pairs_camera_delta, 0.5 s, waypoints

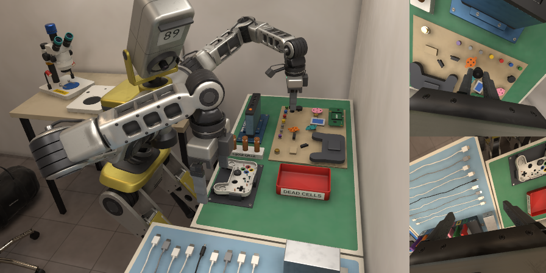R 18 90 761, 9 83 54, 39 -53 75, 110. L 314 -113 1284, 9 83 54, 14 -55 82, 23. Base. Camera 738, -9 -83 -54

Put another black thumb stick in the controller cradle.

R: position x=+0 y=+0 z=+0 | L: position x=-123 y=+77 z=-140 rotation rx=+0.3 ry=+2.8 rz=+2.1 grip=-3 | base forward=+0 left=+0 turn_left=+0.0
